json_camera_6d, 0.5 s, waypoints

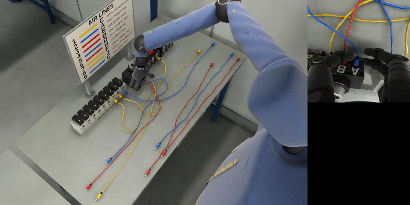R -87 -116 1678, -10 45 89, -53 74 -43, 23, tips 0 -23 159, 15 22 160, -15 22 160. Base. Camera 2230, 0 -56 -83
{"arm": {"position": [-0.087, -0.116, 1.678], "rotation": [0.845, 0.510, -0.162, -0.526, 0.736, -0.427], "gripper": 0.023, "thumb": [0.000, -0.023, 0.159], "index": [0.015, 0.022, 0.160], "middle": [-0.015, 0.022, 0.160]}, "base": [0.000, 0.000, 0.000]}

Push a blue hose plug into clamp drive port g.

{"arm": {"position": [-0.007, -0.151, 1.647], "rotation": [0.766, 0.598, -0.235, -0.638, 0.665, -0.388], "gripper": 0.023, "thumb": [0.000, -0.023, 0.159], "index": [0.015, 0.022, 0.160], "middle": [-0.015, 0.023, 0.160]}, "base": [0.000, 0.000, 0.000]}
